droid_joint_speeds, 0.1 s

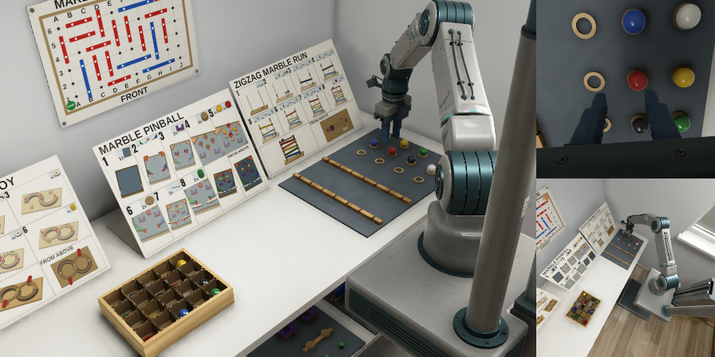R joints 46 58 11 76 -12 47 -32, 536 -393 835, 0 1 -100, 0 -100 -1, 38. Torso joints 553. Base. Camera -376 842 1741, 63 -53 -57, -67 -74 -6

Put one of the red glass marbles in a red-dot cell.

[0.03, 0.03, 0.00, -0.03, 0.00, 0.00, -0.03, 0.65, 0.000, 0.000, 0.000, 0.00]
